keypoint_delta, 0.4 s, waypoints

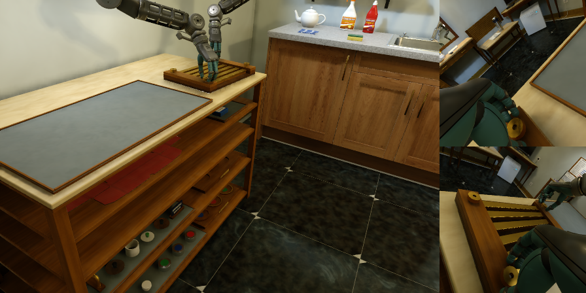R 3 412 1689, -1 100 1, 4 1 -100, 38, tips 14 20 125, 24 73 126, 6 73 125, -10 41 59. L -37 413 1307, 0 100 0, -67 0 74, 39, tips 16 -20 124, 25 -74 125, 6 -73 125, -11 -42 59. Base. Camera 1295, 2 50 87, 100 -5 0

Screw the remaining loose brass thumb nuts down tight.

R499500500455499481549499520t500499500i500502500m500501500r500499506 L499500499487501455518500545t500500500i499500499m500500500r500501507 B500500500
